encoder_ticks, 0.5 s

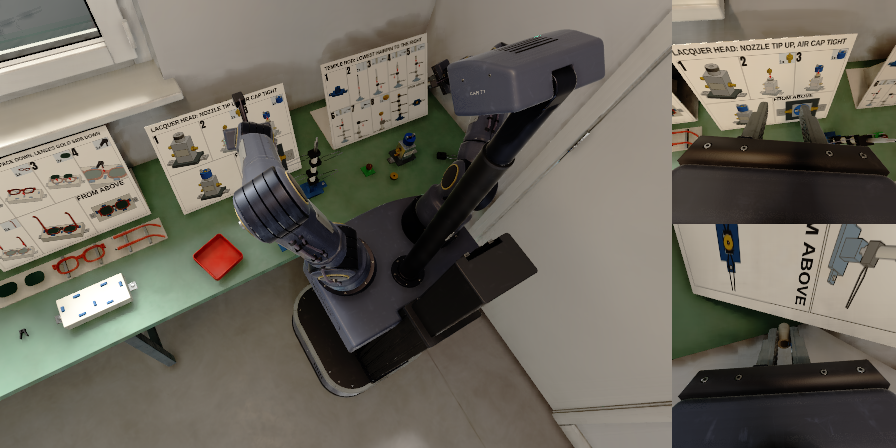R joints 39 55 -8 67 41 22 0, 586 -573 807, 58 -5 -81, 81 16 57, 15. L joints 62 4 61 125 137 -14 17, 469 231 1056, 66 -14 -74, -21 -98 0, 42. Torso joints 536. Base. Camera -205 460 1949, 34 -31 -89, -50 -86 11
2492,2673,1959,2808,2519,2295,2049,15,2748,2098,2746,3474,3604,1885,2246,42,536,0,0,2048

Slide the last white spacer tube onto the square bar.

2511,2540,1978,2944,2487,2294,2048,0,2746,2099,2743,3474,3599,1885,2249,42,536,0,0,2048
